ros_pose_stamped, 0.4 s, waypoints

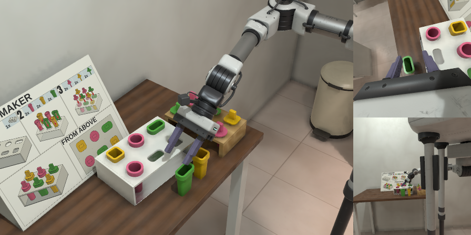R 280 650 131, -30 66 -69, 91 42 1, 53. Base. Camera -527 980 998, 71 -29 -65, -38 -92 -1
pose: {position: {x: 0.2796, y: 0.6501, z: 0.1315}, orientation: {x: -0.492, y: -0.776, z: -0.218, w: 0.329}}
gripper: {position: 0.0530}
base: {forward: 0.0000, left: 0.0000, turn_left: 0.000}

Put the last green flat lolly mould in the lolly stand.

pose: {position: {x: 0.2705, y: 0.6246, z: 0.1179}, orientation: {x: -0.460, y: -0.796, z: -0.199, w: 0.338}}
base: {forward: -0.0001, left: 0.0000, turn_left: 0.000}
